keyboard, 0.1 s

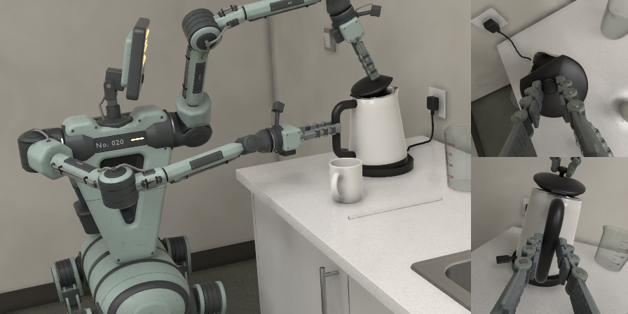R 210 500 1883, 90 0 43, 43 0 -90, 22. L 329 367 1936, 42 89 17, 12 13 -98, 22. Camera 642, -2 28 96, 100 8 0

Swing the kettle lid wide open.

R> x22 L> a4 r4 s2 i2 q1 x22
